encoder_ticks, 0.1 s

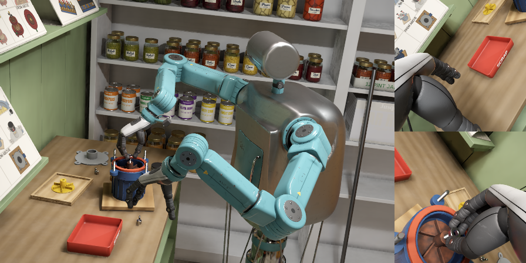R joints 109 49 -107 124 56 -75 87, 484 -190 1033, 0 0 -100, 100 -9 0, 11, tips 16 32 124, 24 58 125, 7 59 125. L joints 60 48 -26 95 77 -90 -15, 529 291 1090, 0 0 -100, -71 71 0, 96, tips 15 12 123, 21 -106 124, 4 -106 125. Torso joints 336. Base. Camera 861 1459 1760, -33 -88 -35, -94 31 9
3293,2605,829,3457,2684,1200,3040,11,16,32,124,24,58,125,7,59,125,2735,2592,1755,3134,2922,1025,1876,96,15,12,123,21,-106,124,4,-106,125,336,0,0,2048

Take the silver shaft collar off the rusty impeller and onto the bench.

3318,2651,842,3482,2713,1191,3006,0,16,40,121,23,53,124,6,55,123,2735,2592,1755,3135,2922,1024,1877,96,15,12,123,21,-106,124,4,-106,125,336,0,0,2048
